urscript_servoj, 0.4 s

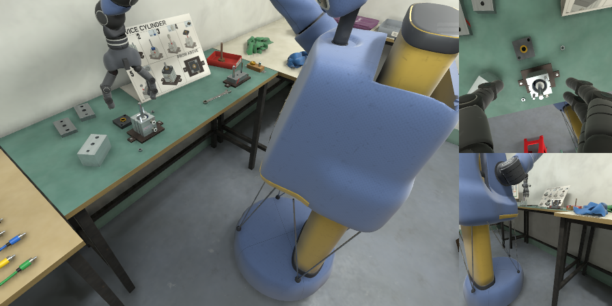R joints 132 -4 -110 95 -63 39 -53, 640 247 944, 0 0 -100, -45 -89 0, 119, tips 0 -74 177, 15 68 178, -15 68 178. Torso joints 444. Base. Camera -19 752 1420, 33 -64 -69, -87 -49 4
servoj([2.2981, -0.0641, -1.9258, 1.6562, -1.0956, 0.6826, -0.9208])
rq_move(56)
set_thumb([0.000, -0.074, 0.177])
set_index([0.015, 0.068, 0.178])
set_middle([-0.015, 0.068, 0.178])
set_torso([0.444])
set_base([0.000, 0.000, 0.0000])

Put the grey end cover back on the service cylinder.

servoj([2.2761, -0.0888, -1.9998, 1.5888, -1.0474, 0.6799, -1.1324])
rq_move(101)
set_thumb([0.000, -0.062, 0.177])
set_index([0.015, 0.050, 0.178])
set_middle([-0.015, 0.050, 0.178])
